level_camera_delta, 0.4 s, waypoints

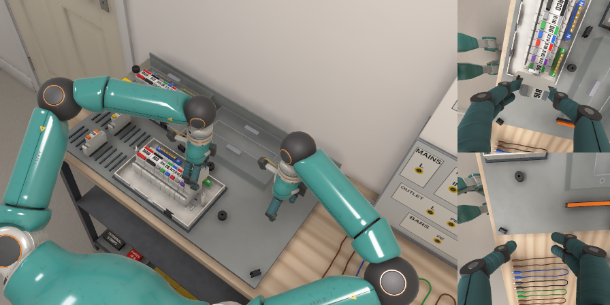R 180 939 539, 0 100 1, 60 -1 80, 55, tips 0 -37 146, 12 36 147, -12 36 147. L -25 956 642, -1 100 0, 39 1 92, 43, tips 0 28 145, 12 -26 147, -12 -38 147. Base. Camera 1126, 4 80 60, 100 -6 0

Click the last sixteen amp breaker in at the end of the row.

R499500500500500500501t500501500i500500500m500500500 L500554500500500499485t500486496i500521494m500499500 B499500500
